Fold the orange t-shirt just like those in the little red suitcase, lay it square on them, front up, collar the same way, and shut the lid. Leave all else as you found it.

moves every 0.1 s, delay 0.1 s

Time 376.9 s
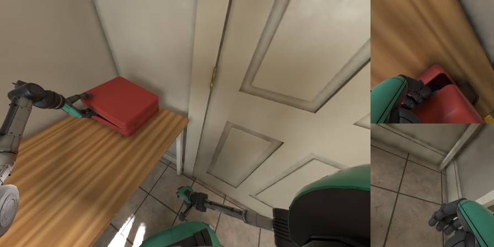C545 R506711297499599488435509576060t515510624i521584626m504584625r487585621l473586609e576602257 L388594376539526589525405517060t515491625i521415626m504416626r488415622l472413610e408571259 E483538

L497503499497503498500
L497503499497503498500
L498504500497503498500i500501500l500502500
L498504500498502498500
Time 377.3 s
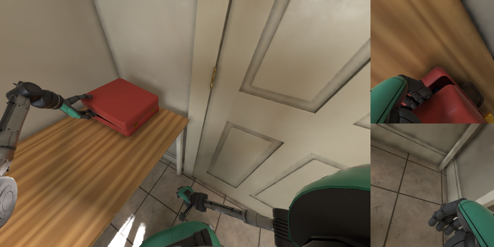C545 R506711297499599488435509576060t515510624i521584626m504584625r487585621l473586609e576602257 L387596376543528586523405519060t515491625i521415626m504416626r488415622l472414609e408567262 E483538

L498504500498502498500
L498503500498502498500l500499500
L498502499498502498500
L498502498i500501500
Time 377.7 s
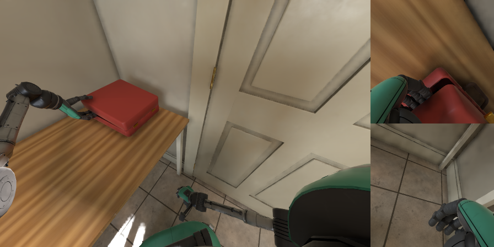C545 R506711297499599488435509576060t515510624i521584626m504584625r487585621l473586609e576602257 L386598376547529584521404521060t515491625i521415626m504416626r488414622l472414609e408563265 E483538

L499502499i500501499r500501499
L500498500r500502499
Li500501499
hold
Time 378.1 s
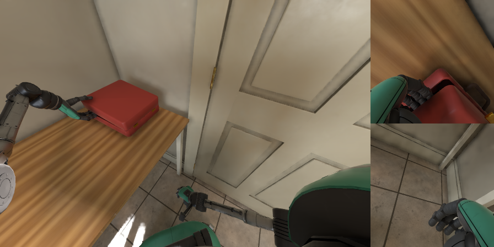C545 R506711297499599488435509576060t515510624i521584626m504584625r487585621l473586609e576602257 L386598376547529583520404522060t515491625i521416625m504416626r488414621l472413609e409562266 E483538

hold
L500499499
Lr500502500
L499500498i500500501
L499501497499500500500
L499501497
